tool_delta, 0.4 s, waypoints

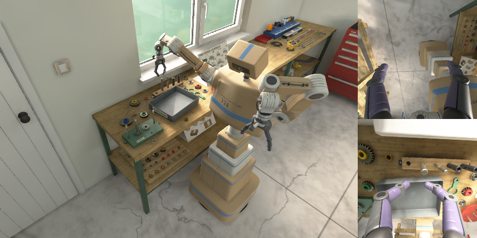R -145 947 1627, 0 100 0, 73 0 68, 31, tips 0 -24 146, 0 23 146. L 369 784 738, 0 100 0, -68 0 73, 126, tips 0 75 146, 0 -74 147. Base. Camera 1151, 0 66 75, 100 0 0

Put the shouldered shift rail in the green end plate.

R513519511500500500503t500499500i500502500 L500500500 B500500500
